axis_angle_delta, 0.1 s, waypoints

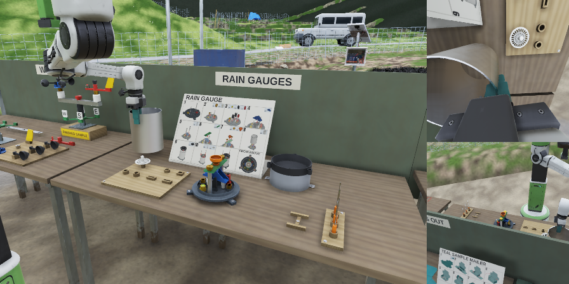R 814 231 196, 0 0 -100, -100 -8 0, 7. Base. Camera -285 -599 548, 88 35 -33, 37 -93 0

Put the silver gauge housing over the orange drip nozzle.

position: -0.7 -1.9 10.3; rotation: -0.11 -0.86 -0.51 0.7; gripper: 0.0
base: 0.0 0.1 0.0
